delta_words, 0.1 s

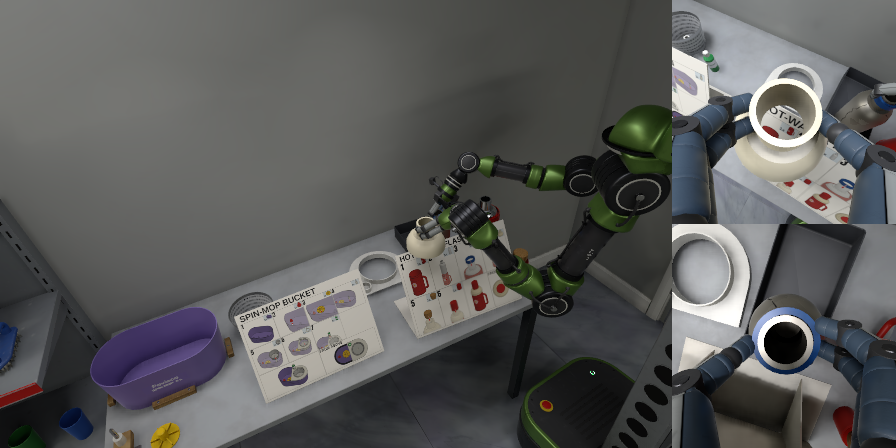R 255 955 1277, -24 94 26, 74 0 68, 50, tips 0 -33 144, 12 34 146, -12 34 146. L 173 801 1013, -55 65 53, 70 1 71, 49, tips 0 35 145, 12 -32 146, -12 -32 146. Base. Camera 1205, -8 60 80, 99 14 0

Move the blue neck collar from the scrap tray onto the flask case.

R right 1 up 24 tipaway 0 close 15t500532488i500470491m500471492 L right 0 close 15t500464487i500527492m500526492 B500500500
